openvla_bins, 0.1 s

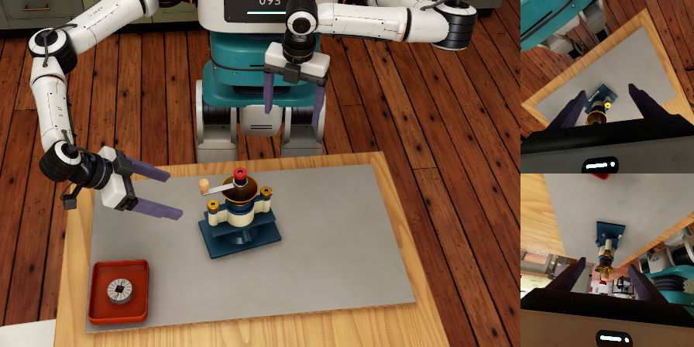R -197 46 1331, 69 26 68, -33 -71 62, 100. L 72 -137 1395, -3 66 75, 94 27 -19, 100. Base. Camera 1254, 3 -66 -75

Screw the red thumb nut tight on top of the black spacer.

done
